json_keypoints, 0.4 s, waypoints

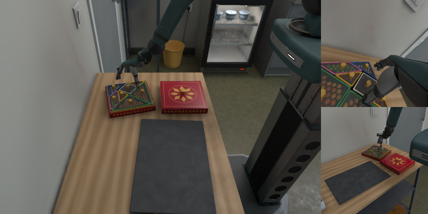R 686 -210 917, 16 14 -98, 81 -58 5, 96, tips 15 -12 123, 24 105 125, 6 104 125. Base. Camera 604 692 1564, -6 -74 -67, -100 7 2
{"arm": {"points": [666.0, -227.4, 1034.1, 638.4, -176.4, 914.1, 732.6, -243.8, 919.8], "thumb": [15.0, -12.0, 123.1], "index": [23.6, 105.1, 124.5], "middle": [6.1, 104.2, 125.4]}, "base": [0.0, 0.0, 0.000]}

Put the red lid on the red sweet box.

{"arm": {"points": [648.0, -222.7, 1034.8, 631.5, -179.4, 914.6, 707.2, -233.6, 920.9], "thumb": [15.1, 4.7, 124.8], "index": [23.6, 89.7, 125.5], "middle": [6.5, 91.3, 125.6]}, "base": [-0.1, 0.0, 0.000]}
